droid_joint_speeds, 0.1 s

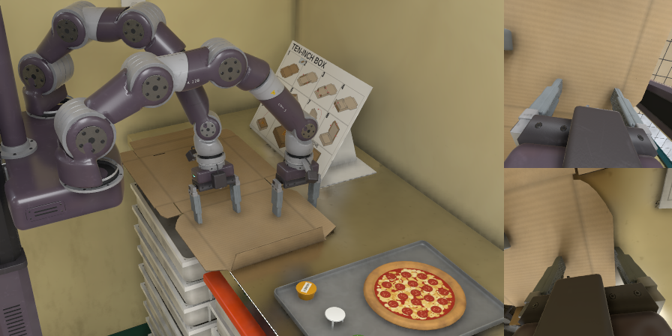R joints 1 59 15 66 0 42 -92, 546 -198 905, -5 0 -100, 100 1 -5, 93. L joints -43 42 32 82 26 19 -71, 361 -138 907, 0 -19 -98, -100 0 0, 94. Torso joints 803. Base. Camera -161 -1365 1788, 39 78 -49, 89 -45 0

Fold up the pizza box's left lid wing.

[0.01, -0.29, 0.08, 0.27, 0.00, -0.05, -0.01, 0.02, 0.00, -0.01, 0.01, 0.01, 0.00, -0.01, 0.00, 0.00, -0.001, 0.000, 0.000, 0.00]
